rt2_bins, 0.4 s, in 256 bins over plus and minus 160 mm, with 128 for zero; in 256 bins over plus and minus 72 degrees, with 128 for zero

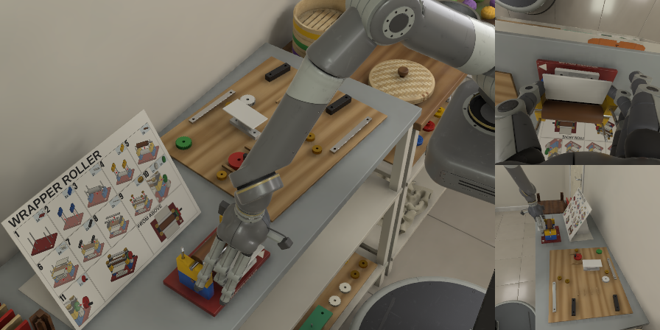R 458 412 99, 17 -2 -98, 7 100 -1, 110, tips 0 -70 176, 30 99 175, 0 63 178, -30 106 172. Base. Camera -48 1265 1397, 34 -61 -71, -88 -47 -2

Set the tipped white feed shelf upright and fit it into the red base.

0 128 128 115 128 127 128 96 128 128 128 128 128 128 128 128 128 128 128 128 128 128 128
